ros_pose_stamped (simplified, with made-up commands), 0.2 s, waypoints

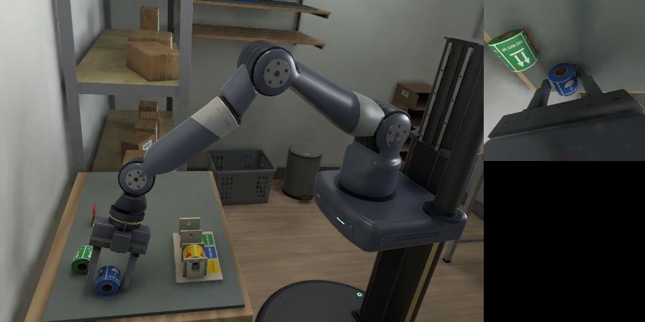R 720 105 36, 30 25 -92, -95 10 -28, 59. Base. Camera 698 764 625, -31 -85 -43, -95 30 9
pose: {position: {x: 0.7197, y: 0.1048, z: 0.0365}, orientation: {x: -0.669, y: 0.715, z: -0.010, w: 0.201}}
gripper: {position: 0.0591}
base: {forward: 0.0000, left: 0.0000, turn_left: 0.000}

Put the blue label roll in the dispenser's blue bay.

pose: {position: {x: 0.7195, y: 0.1045, z: 0.0369}, orientation: {x: -0.671, y: 0.713, z: -0.009, w: 0.203}}
gripper: {position: 0.0394}
base: {forward: 0.0005, left: 0.0000, turn_left: 0.000}
